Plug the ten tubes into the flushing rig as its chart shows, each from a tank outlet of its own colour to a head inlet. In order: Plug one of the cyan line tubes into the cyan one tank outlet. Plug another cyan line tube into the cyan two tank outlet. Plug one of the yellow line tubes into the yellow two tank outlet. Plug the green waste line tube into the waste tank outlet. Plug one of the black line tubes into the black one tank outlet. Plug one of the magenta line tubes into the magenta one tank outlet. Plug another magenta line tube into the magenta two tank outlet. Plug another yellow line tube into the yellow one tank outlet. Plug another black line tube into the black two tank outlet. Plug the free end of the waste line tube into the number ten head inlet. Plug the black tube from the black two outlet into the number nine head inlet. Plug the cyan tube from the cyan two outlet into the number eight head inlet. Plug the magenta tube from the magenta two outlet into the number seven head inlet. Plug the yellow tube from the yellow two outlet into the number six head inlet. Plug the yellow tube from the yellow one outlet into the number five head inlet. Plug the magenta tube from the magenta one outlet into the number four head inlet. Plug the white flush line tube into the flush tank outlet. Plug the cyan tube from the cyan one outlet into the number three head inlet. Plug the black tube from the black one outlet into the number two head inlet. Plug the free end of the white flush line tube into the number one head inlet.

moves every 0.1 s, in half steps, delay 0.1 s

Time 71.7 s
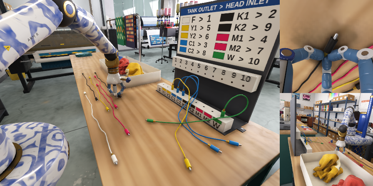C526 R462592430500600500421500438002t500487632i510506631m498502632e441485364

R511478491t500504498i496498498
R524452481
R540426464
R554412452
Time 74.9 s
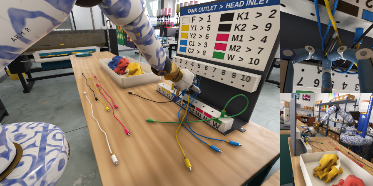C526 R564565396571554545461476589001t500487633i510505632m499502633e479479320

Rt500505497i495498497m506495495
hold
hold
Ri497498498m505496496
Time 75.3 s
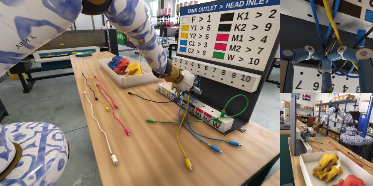C526 R565566397572553546461476589001t500487633i510505632m499502633e480481319

Rt500504497i497499498
R498500502
Rt500505497i496498497m506496495
Ri497498498m505496496
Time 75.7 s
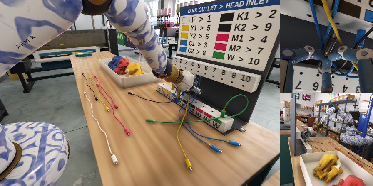C526 R565566397572553546461476589002t500487633i510506632m499502633e481481319

Rt500504497
hold
R500500500t500505497i495498497m506495495
R500506498t500506497
R500512498
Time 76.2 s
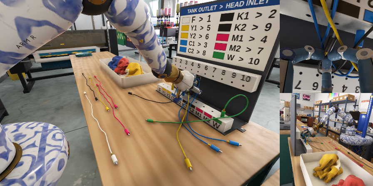C526 R564566397572553546461476589002t500487633i510505632m499502633e480481319

R500514498t500504497i497499498m504496496
R500512500
R498510500
R496506500498500502500
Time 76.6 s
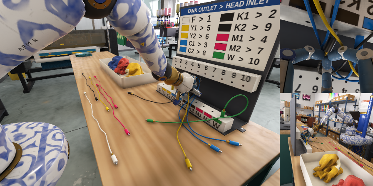C526 R564569397572553546461476589002t500487633i510506632m499502633e482483319

R494502497495500508500t500504498
R492498497493500511500
R488500497490500515500
R486500498488500519500m505496496
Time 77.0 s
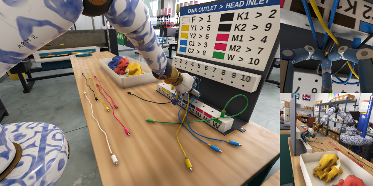C526 R563569397569557544462477589002t500487633i510506632m499502633e480481321

R484502498488500519500t500505497i496497497m506495495
R484506498488500519500t500506497i495497497m508495494
R486508496490500517500t500506496i494497496m508494493
R486504502493500513500t500507496i494497496m509493493e450506569
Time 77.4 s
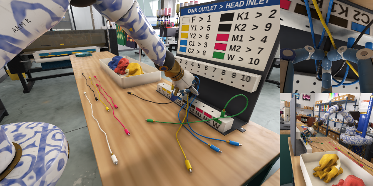C526 R561569396561569540464479591002t500487633i510505631m498502633e469476334

Rt500508495i493496495m510493492e469508543
hold
hold
hold
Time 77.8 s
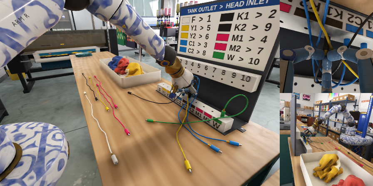C526 R559569396557573538465480592002t500487634i510505631m498502633e463476343

hold
R500510500
R500516500
R498520500
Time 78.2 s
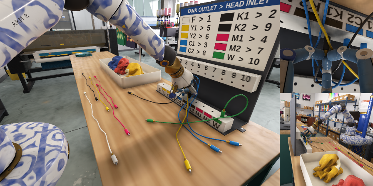C526 R559569396557573537465480592002t500487633i510505631m498502633e463477343

R498522500
R498524500
R500524502
R498522502
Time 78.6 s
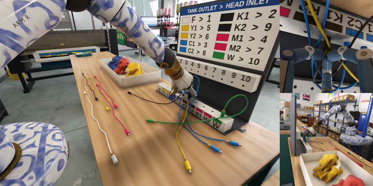C526 R559571396558573537465481592002t500488633i509505631m498502633e464477342

hold
hold
hold
R498512502t500506496i495497496m507494494
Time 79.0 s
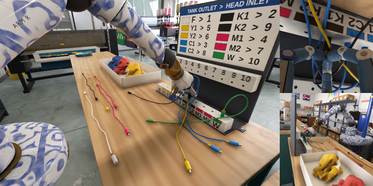C526 R559571395558572537465481592002t500488633i509506631m498503632e465477342

R498504502t500500498i500500499m498499498
R498496502t500495500i506503501m488505500
R498486500t500493501i508504502m485507501
R496480496t500494500m485507501
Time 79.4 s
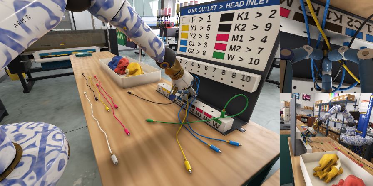C526 R559570396557573537465480592010t500484633i512507631m493505631e464477343

R487478491t500497500m492504501
R470464483m495503500
R450452474500496502500
R420460473499482508500m501500500
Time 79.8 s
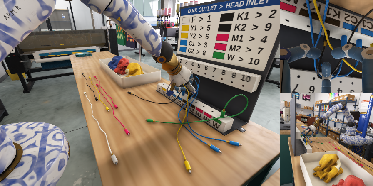C526 R554564393557573538465480592025t500480633i517510633m481511632e460472340

R396476477498468516500
R381488483496458520500e472448443
R378498493494452519500e470462464
R381508505490448517500
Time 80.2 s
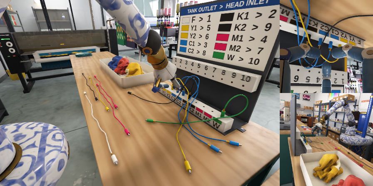C526 R532559389539579548446477581024t500480633i517510633m483510632e455458327

R382516513486444515500
R381522519481440510500
R385522522477436506500
R391520522474434501500
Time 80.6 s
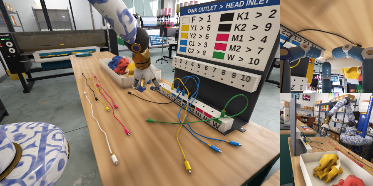C526 R506562392513586549420480556024t500480633i517510633m483510632e449454325

R399520521472434499500
R403520522472436495500
R409518520471436493500
R413518519471438489500e461510546
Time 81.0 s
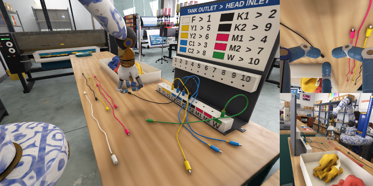C526 R484567397495594533402490515024t500480633i517510633m483510632e444454331

R419522519471438487500
R430534516471440485500
R446544512471446485500
R463540510479458488500
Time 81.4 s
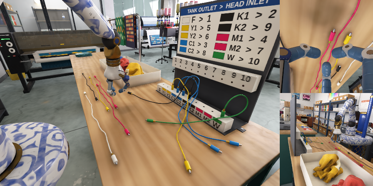C526 R468573399495599510404498472024t500480633i517510633m483510632e436457340

R475528507487470491500
R488514503492486495500
hold
R500500500500500500500
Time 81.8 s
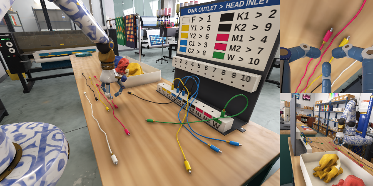C526 R463578400500600500411500455024t500480633i517510633m483510632e433461347

hold
R502502498502500500500t500497500i502502500m498501500
R513518493506500499500t500492500i507505500m493504500
R523534490508500499500t500489500i510506500m490505500
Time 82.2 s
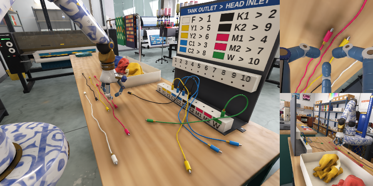C526 R464579400500600501411501455027t500478633i518511633m482511632e433461347

R523540490508500501500
R517540494506500501500
R506530497m498501500
R500522500
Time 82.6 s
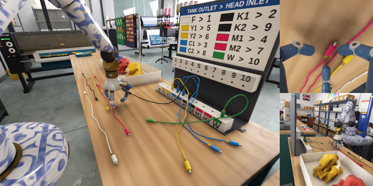C526 R468587399500600505411502455047t500468633i527516633m473515632e438463348

R500516500
R502512500
R500508498
Re493500505
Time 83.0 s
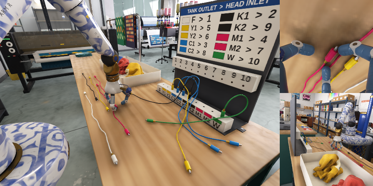C526 R468590399500600506411503455048t500468633i528516633m473516632e439466350

hold
hold
R501500510t500502500i498499500m502499500
R500498520t500508500i493496500m507496500
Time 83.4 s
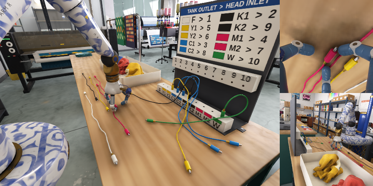C526 R468591399500600506411503455047t500468633i528516633m473516632e438466351

R499498524t500511500i490494500m510495500
R501498524t500506500i495497500m504498500
R499500524t500504500i495497500m504498500
R496500522t500500499i497498498m503498499
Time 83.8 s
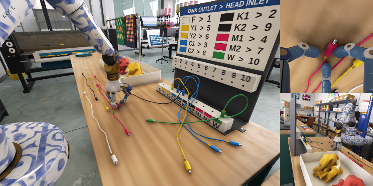C526 R468590404500600506411503455030t500478633i520511633m480512633e438468353

R495500524t500506496i490494493m510494494
R500498522t500502500i499499500m502499500
R506492517t500504498i494497497m505497497
R511482507t500499502i504502503m497502503
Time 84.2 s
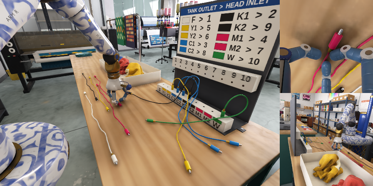C526 R468590409500600505411503455018t500481631i514508630m486508630e438470355

R504460486498500500500
R492444467494500499500
R486448460492500499500m498501501
R486464464492498501500
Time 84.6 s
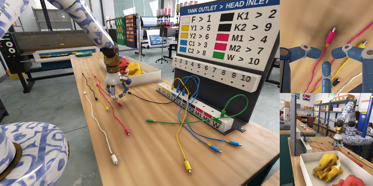C526 R468581405501600503411502455022t500481633i517509632m484510632e436465351

R492484479
R497494494
hold
hold
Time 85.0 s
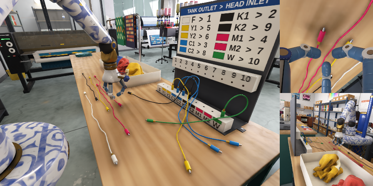C526 R466578401500600501411500454023t500481633i517510632m483510632e434461348

hold
hold
R500500498
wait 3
R507522507500490500500
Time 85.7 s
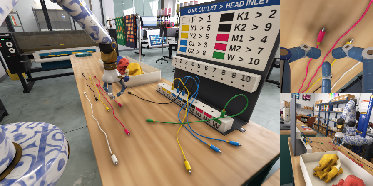C526 R466578401500600500411500454023t500481633i517510632m483510632e434461348

R515544514500478500500
R514554516500480500500e517536528
R507550509502486500500
R504538504
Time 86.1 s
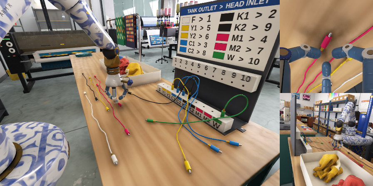C526 R468586403500600500417500444023t500481633i517510632m483510632e437467352

R502526500
R500512500500500498500
hold
hold
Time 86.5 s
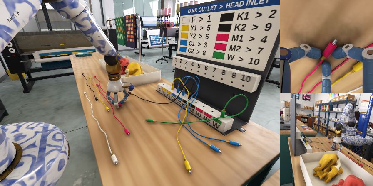C526 R469592404500600501419500442023t500481632i517510632m483510632e439470354

Rt500503500i498499500m502499500
Rt500505500i496498500m504498500
Rt500505500
R500502500t500504500i496498500m504498500
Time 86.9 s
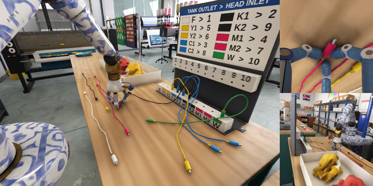C526 R469592404500600501419501442018t500484632i515509632m485509632e439470355

Rt500498500i501501500m504498500
Rm504498500
Rm504497500
Rm504498500
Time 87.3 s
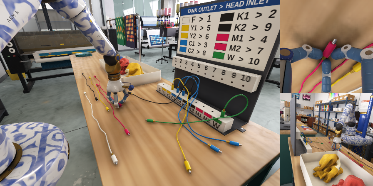C526 R469592404500600501419501442015t500483632i515509632m490506632e439470355

Ri501500501m504498501
Rm504498501
Rm504498501
Rm504497500
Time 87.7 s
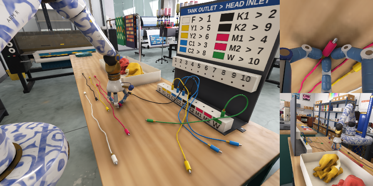C526 R469592404500600501419501442012t500483632i515509632m494504632e439470355

Rm504497500
Rm504497500
Rt500503499i497498499m502499498
Rt500506498i494496497m504497496
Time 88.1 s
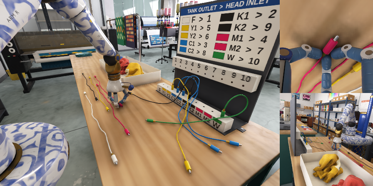C526 R469592404500600501419501442009t500482633i515509632m498501633e439470355

Rt500508496i492495495m506496493
Rm506495494
Rt500505498i496498498m505496496
Rt500504499i498499499m504496497
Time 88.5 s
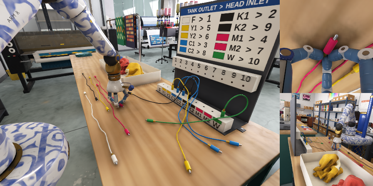C526 R469592404500600501419501442003t500486631i511506630m499502631e439470355

hold
R502496498i497498499
R507474489t500505498i496498498m505495496e510482479
R517446476i497498498
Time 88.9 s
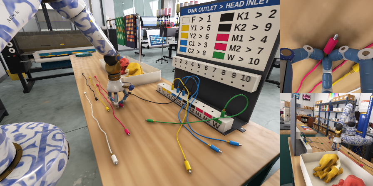C526 R469591403500600501419501442004t500486632i511507631m499502632e439470354

R533420457
R545412442i496497498
R561426424t500506497i495497497m506495495
R573446407m507494494e533464423
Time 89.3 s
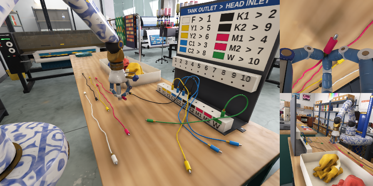C526 R476575394501600501419501442003t500486632i511506631m499502632e440460343

R577460400t500507496i494496496e548474415
R577466400498502500500m508494493e545480416
R577466400498512500500t500506497i495497497m507494495e530484429
R577466400500526500500t500504498i497498498m505495496e514486445
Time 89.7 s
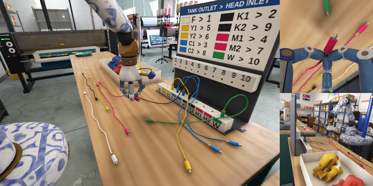C526 R493566373501600501418501443003t500487632i510506631m499502632e448454326

R577468400500544500500t500505497i496497498m506495495
R575468400500558500500t500505497m506495495
R575466400504566498500
R576468410509568495500t500506496i495497496m507494494
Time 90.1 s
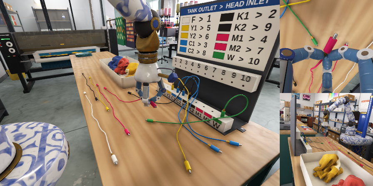C526 R509559351501600502403501475003t500486633i510506631m499502633e450451315

R580478450513568491500t500507496i494496496m508494493
R585488497519568488500m508493493
R586498538526564483500i494496496
R584502560533558477500
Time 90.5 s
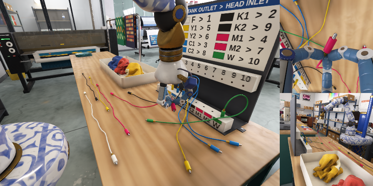C526 R527555344511599511404507525002t500487633i510506631m499502633e453452311

R579504569539556474500
R577504569541554472500
R573504568543550471500
R571506568546548469500
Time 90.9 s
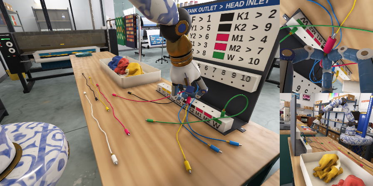C526 R545556358536589528424510565002t500487633i510506631m500502633e458456314

R569508564548544467500
R570512562548542465500
R576528559544534469500e579568474
R578544557535526474500i493497496e589590482
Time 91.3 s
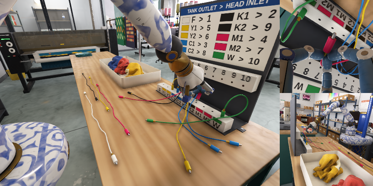C526 R561558372564567538450499587002t500487633i511505631m500502632e466462314

R564544541524516483500
R541534527513508489500
R519518514507504493500
hold
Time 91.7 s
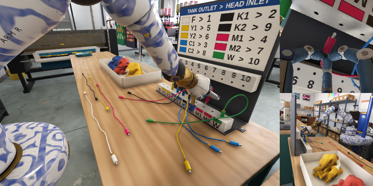C526 R574566379575554539460490591002t500486633i510506631m500502632e480478313

R500500504i494497496m507494494
Rt500505497i496498497m505495495
hold
R498506504i497499498m504496496
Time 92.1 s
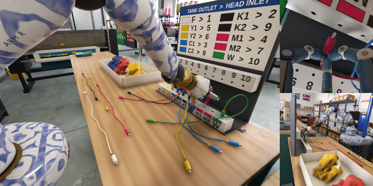C526 R574566379575553539460490591003t500486633i511506631m500502633e481479313

R497512508t500504498i497499499m503496497
R497516508
R500514502
R498510500
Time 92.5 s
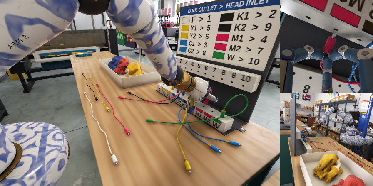C526 R574569381575553539460490591003t500486633i511506632m500502633e482481314

R498508500
R496506498497498506500
R492502495495500510500m504495496
R489498495492500515500t500505497i496498497m505495495
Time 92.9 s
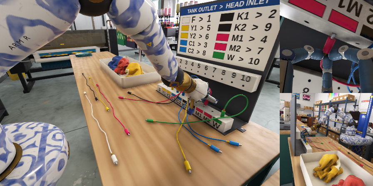C526 R573570380574555539460491591004t500486633i511506632m499503633e482482314

R485498494492500517500t500506497i495497497m506494495
R485500492492500519500t500507496i494497496m507494494
R485502490490500519500i494496496m508493493
R485504492490500519500t500508495i493496495m509493492
